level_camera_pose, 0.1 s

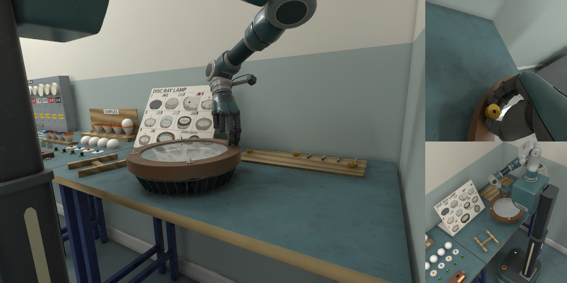R 49 146 710, 0 100 0, 12 0 -99, 17, tips 14 31 124, 24 64 125, 6 62 125, -9 40 61, -21 39 55. Base. Camera 249, -1 21 98, 100 5 0
R512537427500600500512500401017t500500500i500500500m500500500r500500500l500500500 B500500500

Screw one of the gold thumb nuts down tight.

R512537428500600500484500401002t502511497i499494498m500493497r500500497l500501498
